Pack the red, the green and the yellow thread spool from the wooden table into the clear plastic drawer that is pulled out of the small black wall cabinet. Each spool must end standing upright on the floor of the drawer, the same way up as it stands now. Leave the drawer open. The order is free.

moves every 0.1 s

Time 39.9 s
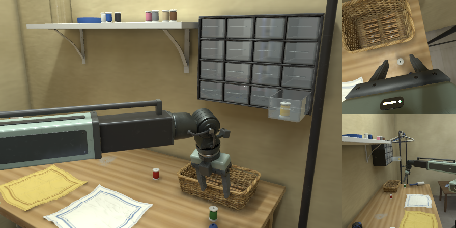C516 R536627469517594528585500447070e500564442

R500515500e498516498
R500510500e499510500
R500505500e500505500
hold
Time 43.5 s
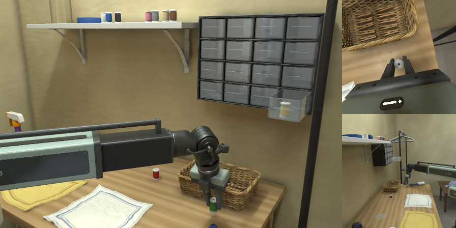C516 R536638469518594529585500447027e500575441

R500490500e500490500
R500487500e500487500
R500484500e500484500
R499481500e499481500
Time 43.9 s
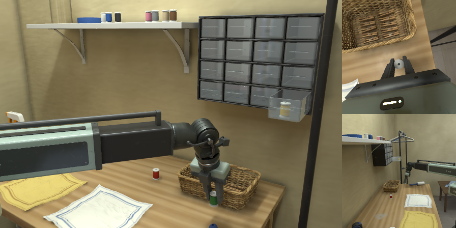C516 R536631469518594529585500447027e500569441

R499478500e499480499
R500475500e498478498
R501472500e498479497
R500472500e498479497
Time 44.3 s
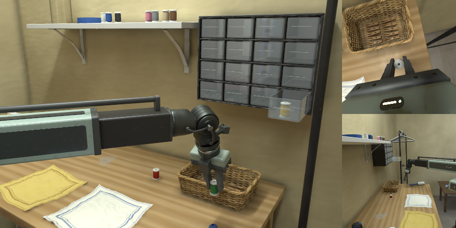C516 R536621469519593531585500447027e499560441

R500472500e498479499
R500474500e500479500
R500473500e500479500
R500474501e500479500
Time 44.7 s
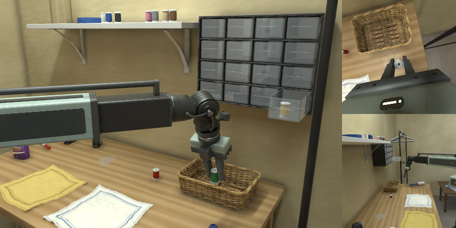C516 R536611469519593531585500447027e499550440

R500474500e500479500
R500474500e500479500
R500474500e499479500
R500474500e499479500
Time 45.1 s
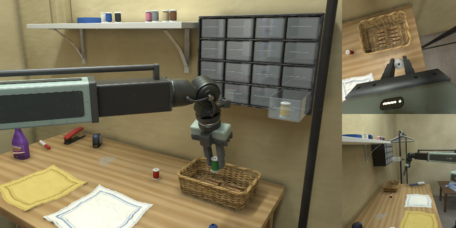C516 R536601469519593530585500447027e499540441

R500473500e499479499
R500473500e499479499
R500473500e499479499
R500473500e499479499
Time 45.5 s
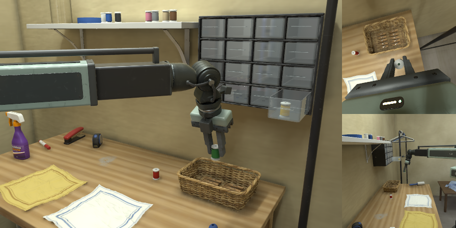C516 R536591469519593531585500447027e499530440

R500474500e500479500
R500474500e500479500
R500474500e499479500
R500473500e499479500
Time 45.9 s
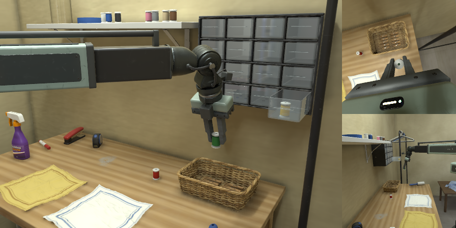C516 R536581469519593531585500447027e499520441

R500473500e499479500
R500474500e499479500
R500474500e500479500
R500473501e499479500
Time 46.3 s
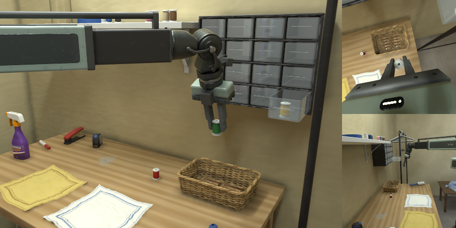C516 R536571469519593531585500447027e499510441

R500474501e499479500
R500474500e499479500
R500474500e499479499
R500473500e499479499
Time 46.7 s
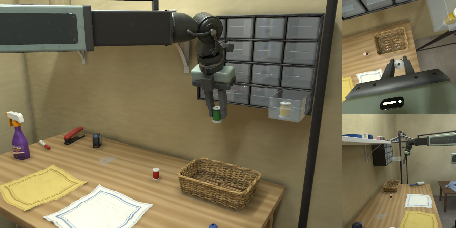C516 R536561469519593531585500447027e499500441

R500473500e499479499
R500474500e499479499
R500474500e500479500
R500474500e499479500
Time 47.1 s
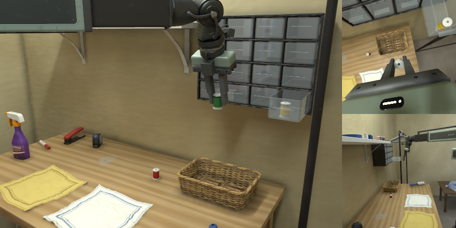C516 R536551469519593531585500447027e499490441

R500476500e500479501
R500479500e501479503
R500483500e501482502
R499489500e500488501
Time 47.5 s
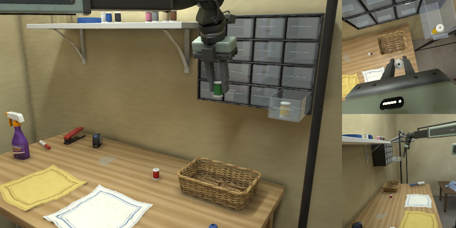C516 R536543469518594529585500447027e500480441

R499493500e500493500
R500496500e500496500
hold
hold
